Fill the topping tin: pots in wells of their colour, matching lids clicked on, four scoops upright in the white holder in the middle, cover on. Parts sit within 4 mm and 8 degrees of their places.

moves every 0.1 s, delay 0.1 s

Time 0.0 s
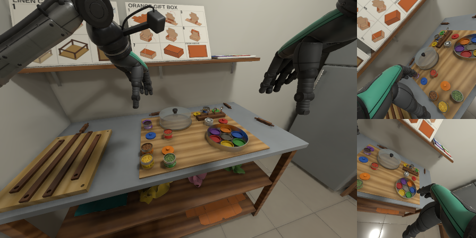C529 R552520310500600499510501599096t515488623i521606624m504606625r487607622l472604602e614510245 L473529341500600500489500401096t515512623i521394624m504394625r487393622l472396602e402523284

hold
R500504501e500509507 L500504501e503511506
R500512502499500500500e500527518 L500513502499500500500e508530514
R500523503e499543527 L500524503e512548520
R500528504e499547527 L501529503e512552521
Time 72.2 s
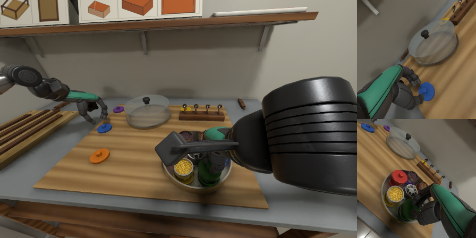C534 R518564294500600500493500600007t515537624i524559625m507558625r490543556l478542551e604532264 L418565350500600500457500410026t515474625i524433625m506433625r490460566l478461560e376533252

R501517500
R501518500
hold
R501512501
R501505501
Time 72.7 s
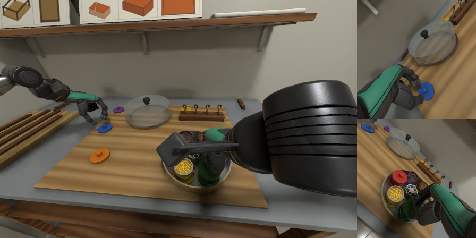C534 R518564294500600501493499600007t515537624i524560625m507559625r490543556l478542551e604533265 L419565351500600500457500410026t515474625i524433625m506433625r490460566l478461560e377533253

R500498500
R500493500
R500493500
hold
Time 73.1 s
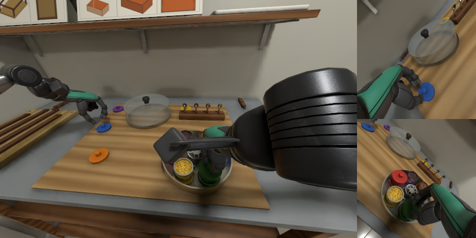C535 R518562293500600499493501600007t515537624i524559625m507558625r490543556l478542551e603531264 L418565350500600500457500410026t515474625i524433625m506433625r490460566l478461560e376533251

hold
hold
R500504500t501511497i499496499m499494498 L501508501t500496500i500502500m500502500
R500507499t500504499i500499500m500498499 L502515502500501500500t500494500i500504500m500504500
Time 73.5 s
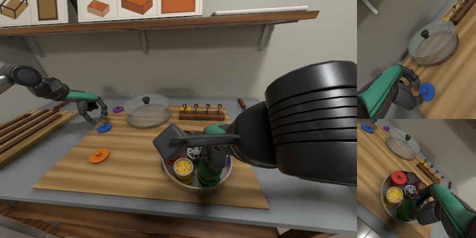C534 R518561293500600499493501600007t515537624i524559625m507558625r490543556l478542551e603531264 L418565350500600500457500410026t515474625i524433625m506433625r490460566l478461560e376533251

Rt500499500i500501500m500501500 L502518501t500494500
R500501500t500499500m500502500 L501516501t500495500i500504500m500504500
R500500501t500498500i500502500m500502500 L501513500t500495500i500504500m500504500
R500499500t500498500i500503500m500503500 L500509500t500495500i500504500m500504500
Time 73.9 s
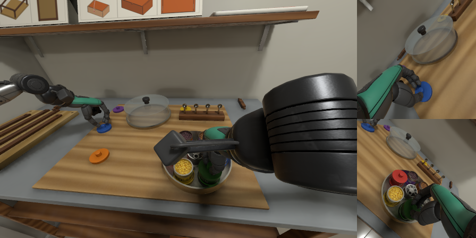C534 R518563293500600500493500600011t516535624i524561625m506560625r490543556l478542551e603532264 L419572351500600500456500410014t515467625i524438625m506438625r490460566l478461560e376534252

Rt500493500i500506500m500507500r500499501l500499501 L500504500t500495500i500504500m500504500
Rt500492500i500506500m500507500r500499504 Lt500500499i500499500m500504500
Ri500504500l501498505 Lt500495498i500502499m500501499l501500499
R500500501r500499507l501499504 Lt501490496i499504498m500503498r500500498l501499498
